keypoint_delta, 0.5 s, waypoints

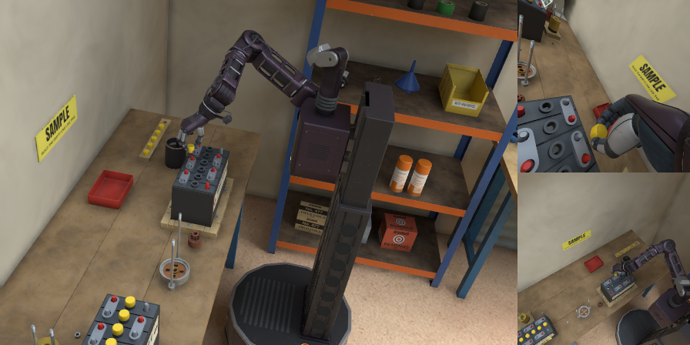R -91 981 1424, 0 100 1, -93 1 -37, 17, tips 13 24 104, 20 54 105, 6 54 105, -8 36 47, -18 35 42. Base. Camera 2011, 8 59 80, 99 -13 0

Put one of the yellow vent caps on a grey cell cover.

R528511409483500496514500501t501513497i499493498m500493498r500500500l500500500 B500500500
